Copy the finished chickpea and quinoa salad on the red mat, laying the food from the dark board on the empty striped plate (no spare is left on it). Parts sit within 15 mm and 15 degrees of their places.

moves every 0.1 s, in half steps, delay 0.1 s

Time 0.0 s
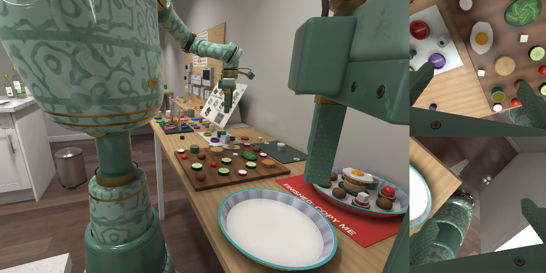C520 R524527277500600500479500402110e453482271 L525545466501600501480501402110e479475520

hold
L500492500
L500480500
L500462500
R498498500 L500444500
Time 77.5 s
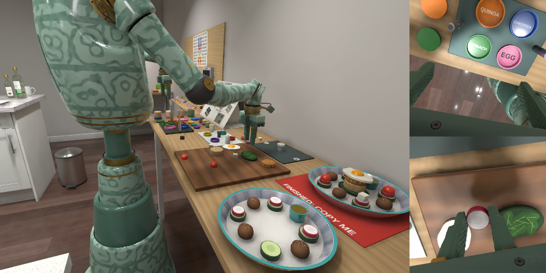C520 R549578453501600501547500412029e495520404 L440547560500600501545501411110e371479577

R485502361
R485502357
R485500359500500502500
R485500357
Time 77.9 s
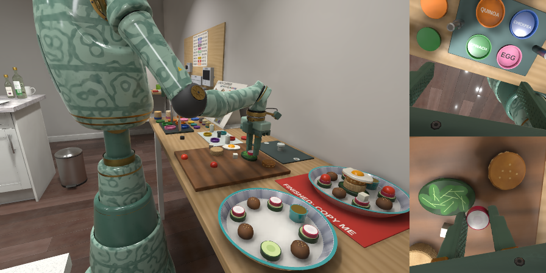C520 R546578424501600500547500412029e489523379 L440547560500600501545501411110e371479577

R485500361
R485500361
R485500359e458468413
R485500361e457466423
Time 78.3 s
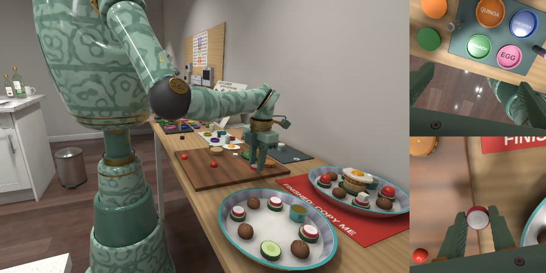C520 R543578395500600500547500412029e481518356 L440547560500600501545501411110e371479577

R485500359e458462429
R485500359e461460439
R486500363e463464449
R485500361e468468458
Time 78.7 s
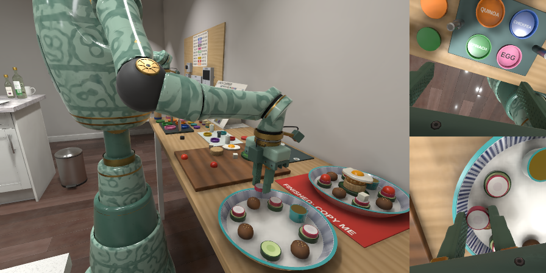C520 R539578365500600501547501412029e472510341 L440547560500600501545501411110e371479577

R484500365e473474467
R486506379
R488516399
R493524434
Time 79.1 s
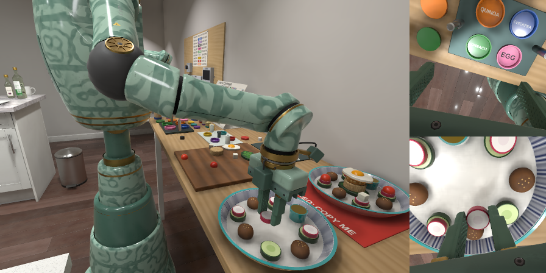C520 R536579338500600501547501412029e466505334 L440547560500600501545501411110e371479577

R496530472
R499528494
R498522500
hold
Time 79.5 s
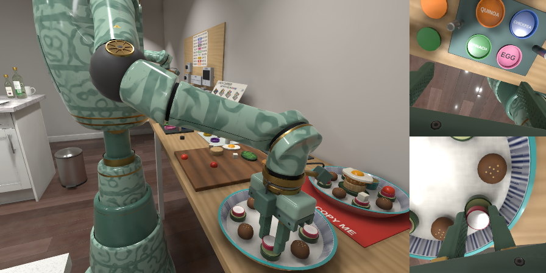C520 R536584329500600500547501412029e467506335 L440547560500600501545501411110e371479577

hold
R500500500
hold
R500500500500500500510
R500498500500500500508
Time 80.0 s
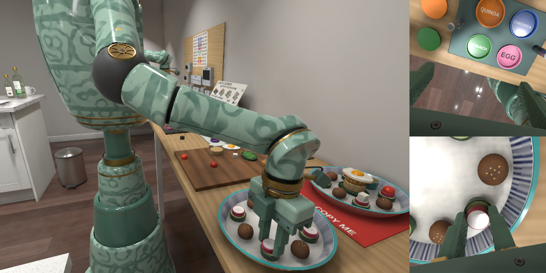C520 R535586329500600500547500412029e467507336 L440547560500600501545501411110e371479577

hold
hold
R500496500
R500476500
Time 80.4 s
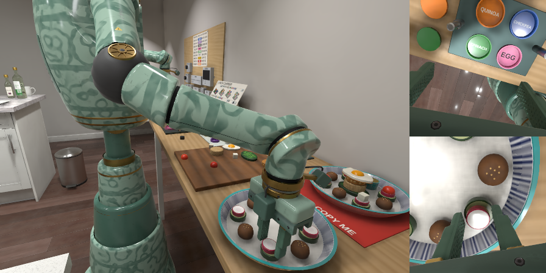C520 R535585329500600500547500412037e467507336 L440547560500600501545501411110e371479577

R499456504
R492456527500502500500
R482468559
R474482594
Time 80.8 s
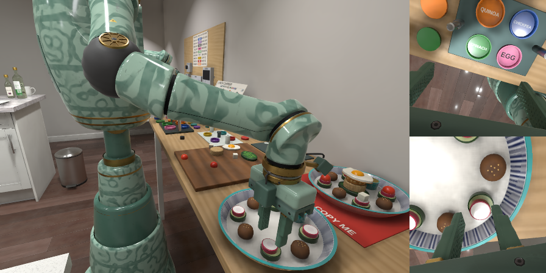C520 R535579331500600500547500412037e465503333 L440547560500600501545501411110e371479577

R467494617e482512502
R463500628e489520512
R463500632e498520514
R464500634e509524521
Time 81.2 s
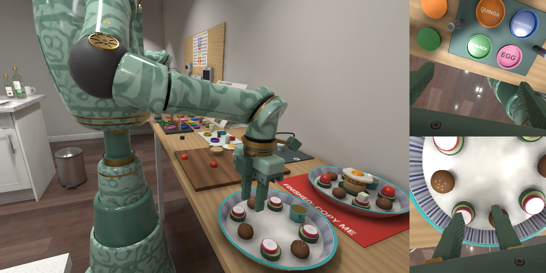C520 R529577353500600499547499412037e461505332 L440547560500600501545501411110e371479577

R463500632e514530528
R463498632e517538536
R464498634e521544548
R462500634e522550558
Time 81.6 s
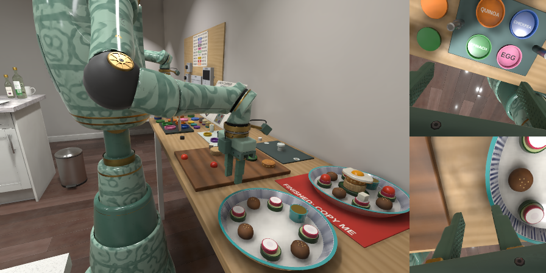C520 R521577381500600499546499411037e463510338 L440547560500600501545501411110e371479577

R463498630e521552566
R466498624e520552572
R471498611e518544572
R478498578e511530553
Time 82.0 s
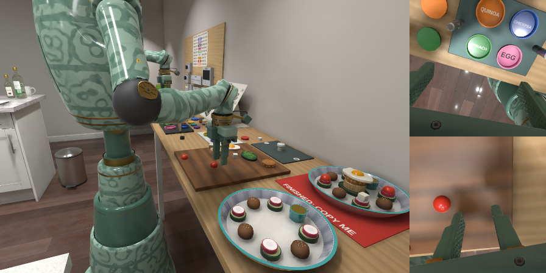C520 R514577408500600499546499411037e468521351 L440547560500600501545501411110e371479577

R488498542
R494500515
hold
R500500500
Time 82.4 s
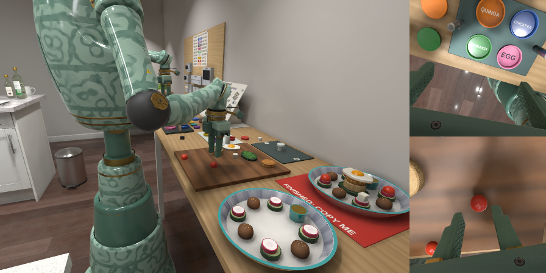C520 R510576419500600500546500411037e470526359 L440547560500600501545501411110e371479577

hold
R502502500
R502520498500498500500
R504538497
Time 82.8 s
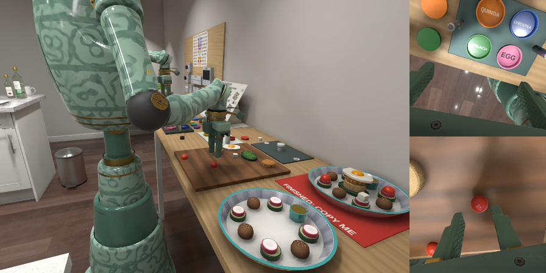C520 R511577419500600500546500411037e470526359 L440547560500600501545501411110e371479577

R502542498
R502536498
R500524498
R498514500
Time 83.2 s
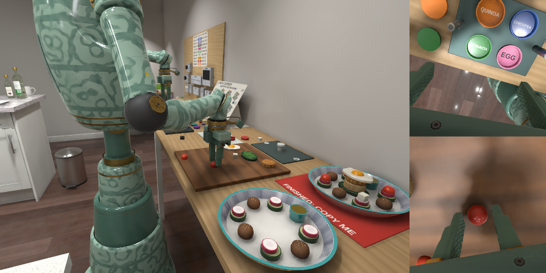C520 R511585418500600500547500412037e468527361 L440547560500600501545501411110e371479577

R498508500
R500504500500500500486
hold
R500498500
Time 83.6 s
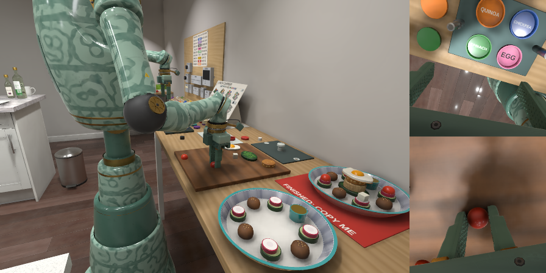C520 R511587418500600500547500412026e467527361 L440547560500600501545501411110e371479577

hold
R500494498
R505472491
R513450480
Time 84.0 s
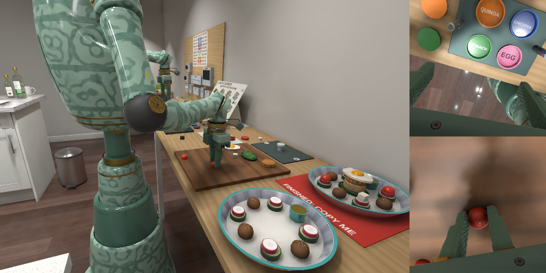C520 R511586418500600500547500412026e468527361 L440547560500600501545501411110e371479577

R533448447e515470462
R551462416e513460448
R565478396e511456444
R570492390e509460450
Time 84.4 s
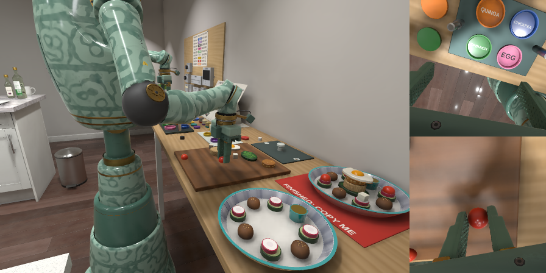C520 R519576406500600500547500412026e470521353 L440547560500600501545501411110e371479577

R571498385e507464461
R571500385e508468471
R571500385e513472478
R571500385e518478487
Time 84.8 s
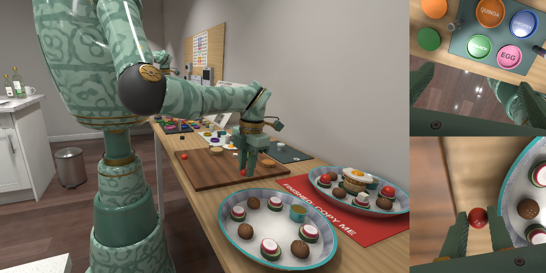C520 R534576382499600500547501412026e472514345 L440547560500600501545501411110e371479577

R572500387
R571500385
R570500388
R568500392
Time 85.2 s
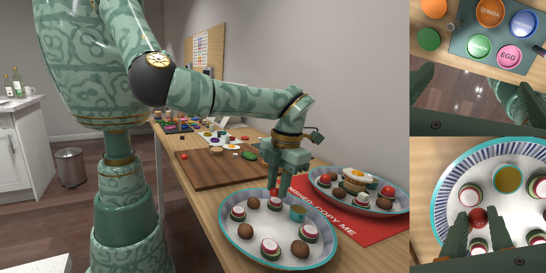C520 R549576358499600501547501412026e478509344 L440547560500600501545501411110e371479577

R559506411
R544514434
R523522463
R508528487
